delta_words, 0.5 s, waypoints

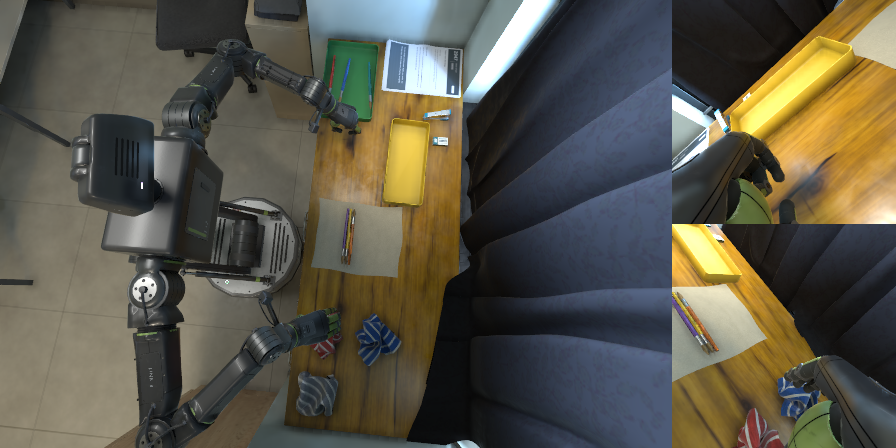R -63 970 -74, -1 100 0, 96 1 27, 96, tips 15 -12 123, 21 106 124, 4 106 125, -13 107 122, -28 104 102. L 31 1105 554, 1 100 0, -98 0 18, 10, tips 17 -29 106, 18 -65 108, 6 -43 74, -10 -40 66, -22 -40 59. Base. Camera 1922, 0 98 20, 100 0 0

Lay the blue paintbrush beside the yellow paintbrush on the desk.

R up 1 tipaway 0 L left 4 down 8 away 187 cw 2 open 1t500500501m500500500r500500500l501500500 B500500500
